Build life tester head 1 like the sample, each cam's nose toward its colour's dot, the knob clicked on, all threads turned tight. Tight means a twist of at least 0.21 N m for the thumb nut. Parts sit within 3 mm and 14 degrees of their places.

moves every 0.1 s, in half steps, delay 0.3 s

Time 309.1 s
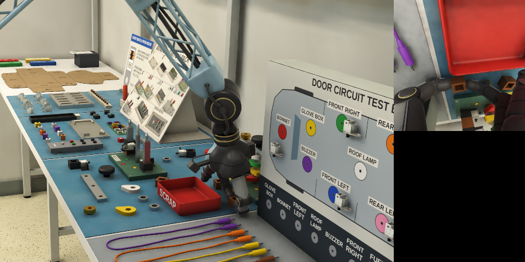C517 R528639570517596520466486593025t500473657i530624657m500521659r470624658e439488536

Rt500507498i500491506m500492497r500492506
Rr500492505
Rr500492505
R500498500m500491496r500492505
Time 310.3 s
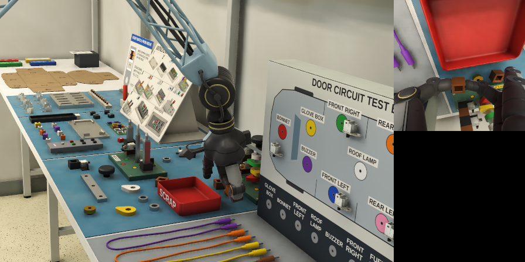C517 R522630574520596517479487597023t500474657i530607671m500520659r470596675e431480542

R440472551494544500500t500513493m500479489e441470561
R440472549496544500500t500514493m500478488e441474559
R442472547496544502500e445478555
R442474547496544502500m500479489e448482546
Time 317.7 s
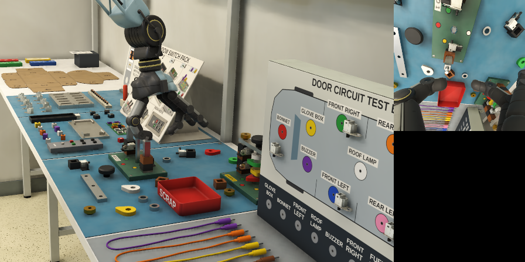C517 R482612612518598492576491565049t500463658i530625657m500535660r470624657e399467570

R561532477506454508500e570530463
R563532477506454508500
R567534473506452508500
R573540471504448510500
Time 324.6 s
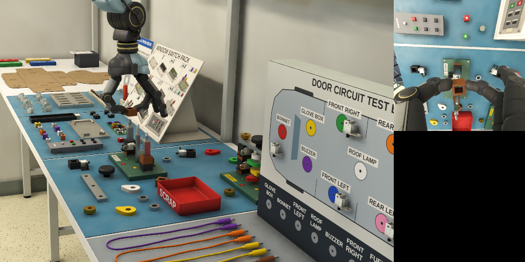C517 R454607650504600501593495536022t500474658i530595677m500520659r470594676e389467581

R500524498
R498522500
R500526500
R500538500
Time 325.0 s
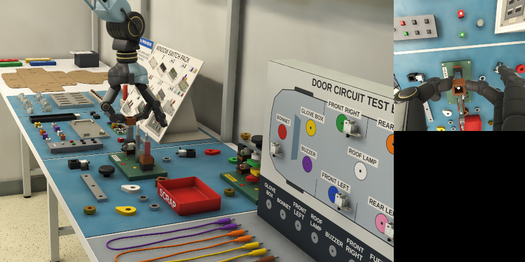C517 R454613650505600501595495530022t500474658i530595677m500520659r470594676e390469585

R500544498
R500540500
R500526500
R500512500502500500500
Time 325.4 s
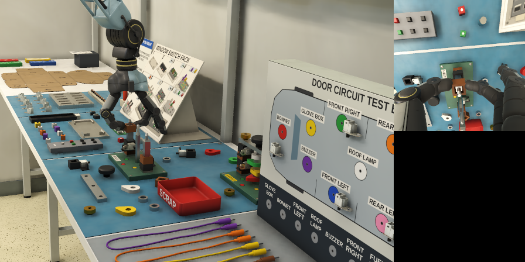C517 R454620650505600501595495530022t500474657i530595677m500520659r470594676e393472588

hold
hold
Rt500511495m500483492
Rt500504499m500494498
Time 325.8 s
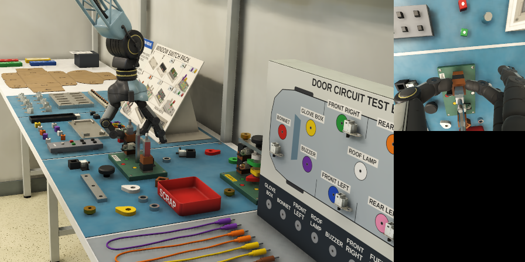C517 R454625650505600501595495530022t500475657i530595677m500520659r470594676e394474589

Rt500499500m500499500
Rm500501500
Rt500499500
Rt500499500
Rt500497500m500502500
Rt500493500i500510495m500508500r500510495
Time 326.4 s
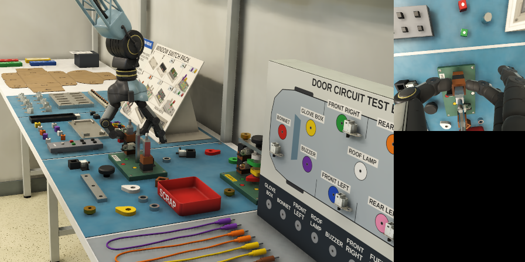C517 R454625650505600501595495530025t500473658i530595677m500522660r470594676e395474589

Rt500488502i500517491m500513500r500519489
Rt500491501i500517490m500512500r500521488
Rt500495500i500515490m500507500r500519487
Ri500511491r500514490
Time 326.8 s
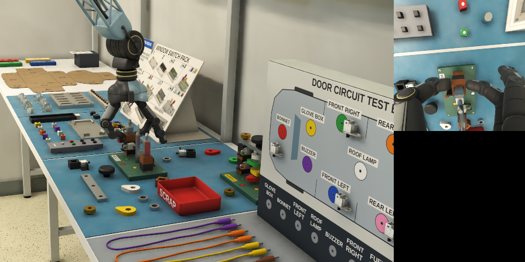C517 R454625650505600501595495530033t500469658i530599675m500526660r470598675e395474589

Rt500500499i500512490r500509493
hold
Ri500506495r500502498
R500498498
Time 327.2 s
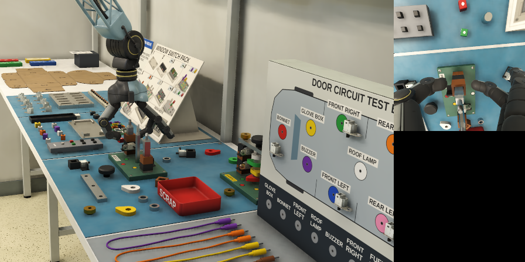C517 R454625650505600501595495530049t500463658i530617663m500535660r470621660e395474589

R500496498
R500488500r500501499
R500480500
R500468500
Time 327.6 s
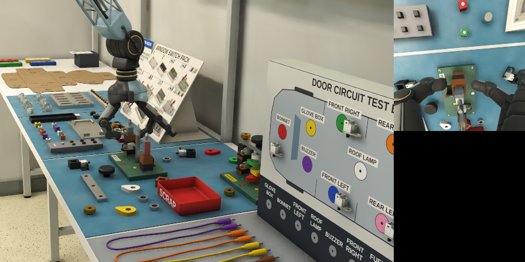C517 R454625650505600501595495530049t500463658i530624657m500535660r470624658e394473589

R504456500500502500500
R518438505500520500500
R536432508500542500500
R561460513500568502500
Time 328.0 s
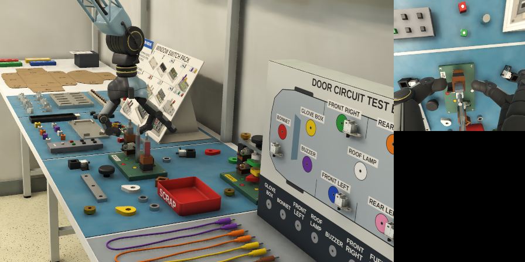C517 R454620650505600501595495530049t500463658i530624657m500535660r470624657e392471586

R577504516500586502500
R587540518498596502500
R587554518500598502500
R587556518502598500500
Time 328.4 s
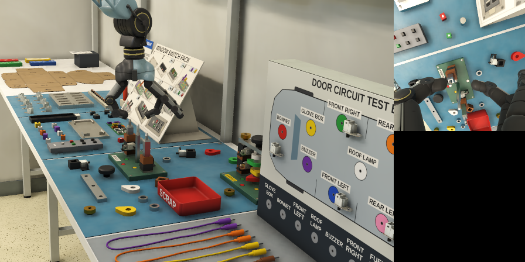C517 R463609652505600500600495494049t500463658i530624657m500535660r470624657e393473590

R589558516502598500500
R585556516502594500500
R577552514502586498500
R561538511502566498500
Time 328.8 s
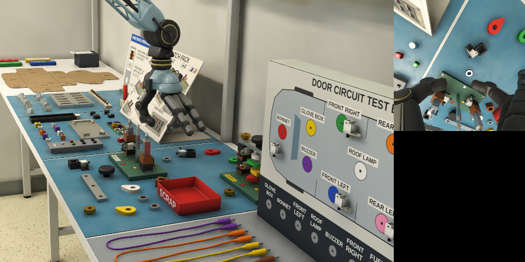C517 R481620656502600497571497430049t500463658i530624657m500535660r470624657e402489605

R540526508502546498500
R528516503502530498500
R516512501500518498500
R508504502500508498500
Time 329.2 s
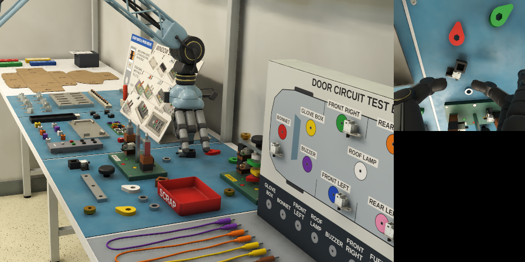C517 R495630659500600498523498403049t500463658i530624657m500535660r470624657e409502613

R502500500500502500500
R500500500
hold
R498500500
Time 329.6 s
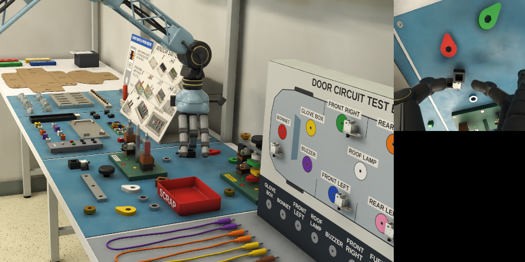C517 R499632659500600498511498401049t500463658i530624657m500535660r470624657e410504614

hold
hold
hold
R502510498t500502500m500498500
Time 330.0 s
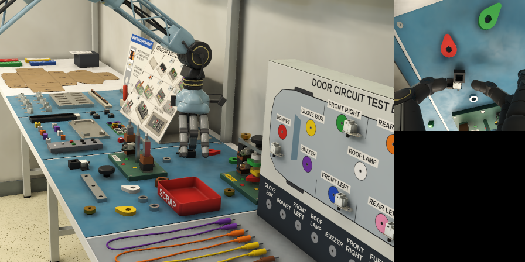C517 R499632659500600498511498401049t500463658i530624657m500535660r470624657e410504614

R504522498t500505500m500495500
R504530498
R502528500m500495500
R500520500t500504500m500495500
R500514500t500506500m500495500
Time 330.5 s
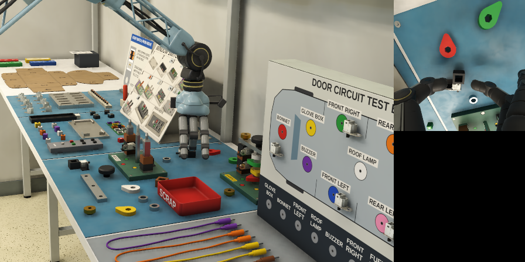C517 R499635659500600498511498401044t500465658i530624657m500532660r470624657e411506615

Rm500495500
R500502498m500495500
Rt500503500m500496500
Rt500503500m500496500
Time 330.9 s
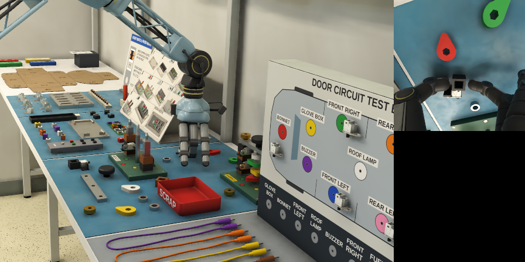C517 R499639659500600498511498401033t500470658i530624657m500527660r470624657e412508616

Rt500503500m500496500
Rt500499500m500499500
Rt500504497i500497503m500492496r500497503
Rt500509495i500494505m500484491r500493506
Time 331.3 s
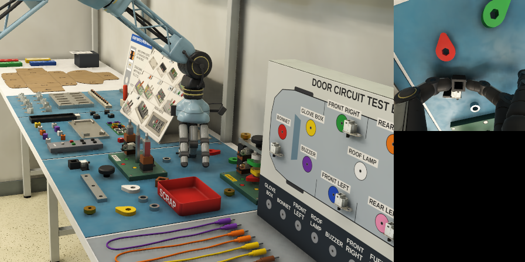C517 R499639659500600498511498401025t500473658i530624657m500522660r470624657e412508616

Rt500514493i500493506m500478488
Ri500492506m500480489r500492506
R500498500t500515494i500492506m500479490r500492506
R500488500i500492506m500479489r500492506
R498474500500498500500t500514494i500492505r500492505
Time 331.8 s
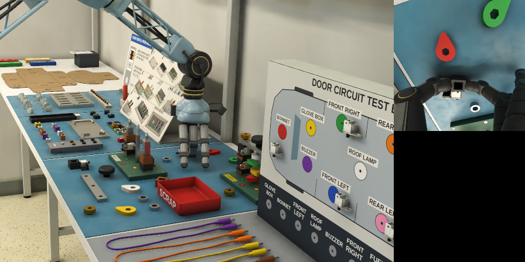C517 R499639659500600498511498401022t500474657i530619662m500519658r470619662e412508616

R488460497500486500500i500492505m500478488r500492505
R472450493500466500500i500492505r500492505
R447440486502436500500i500492505r500492505
R425438482502412500500i500492505r500492505
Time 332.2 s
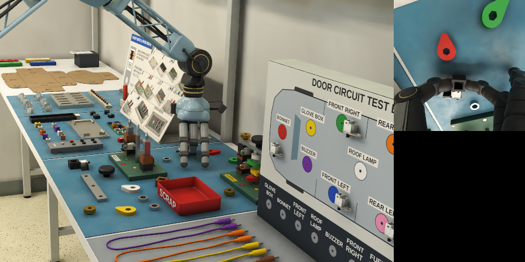C517 R499636659500600498513498401021t500475657i530609668m500520659r470609669e411505614

R415436478500400500500i500493504r500494503
R413436480500396502500
R415438480500394502500
R417440478500396502500i500499500r500498501
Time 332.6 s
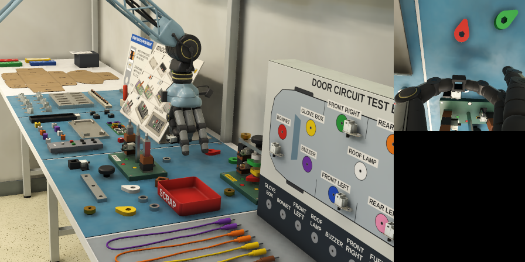C517 R487624656502600499559499419021t500475657i530600674m500520659r470600674e403488603

R417448480500398502500
R419458482500402504500i500499500r500497501
R433472483500420504500i500498501
R451484488498440502500
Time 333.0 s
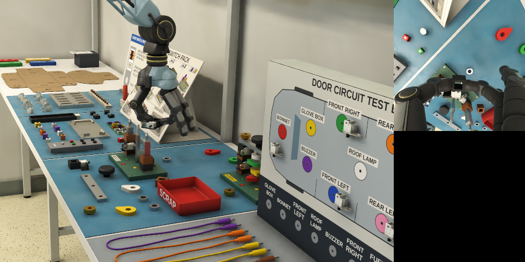C517 R469611651502600501598498482021t500475657i530597676m500520659r470597675e395473588

R470492493498460502500
R482496495500476502500
R492498496500490502500
hold
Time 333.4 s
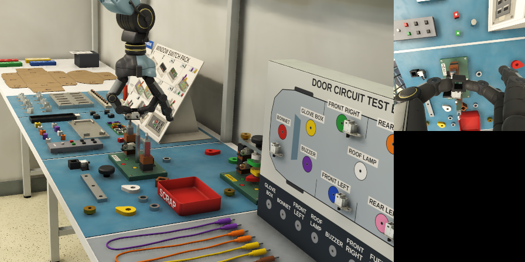C517 R456606648501600501593499536021t500475657i530595676m500520659r470594676e391467580

hold
hold
hold
R498510502498500496500
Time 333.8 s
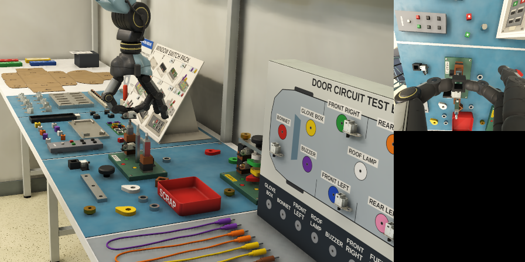C517 R454605648500600501590499543021t500475657i530595677m500520659r470594676e391467579

R498522502494498494500
R498532500
R500536500498500498500
R500532498500500498500
